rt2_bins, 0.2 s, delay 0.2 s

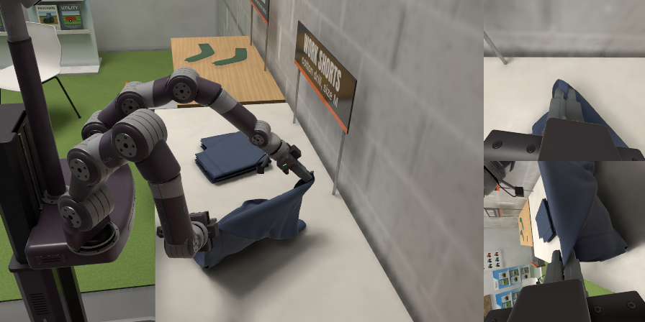R 370 -164 1042, 38 80 -47, 9 -53 -84, 7. L 705 55 1023, 71 -14 -69, -20 -98 -1, 4. Base. Camera 289 -1103 1857, 14 83 -54, 99 -16 2

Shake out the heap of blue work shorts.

0 126 111 111 123 129 125 249 125 110 108 129 133 120 239 128 128 128
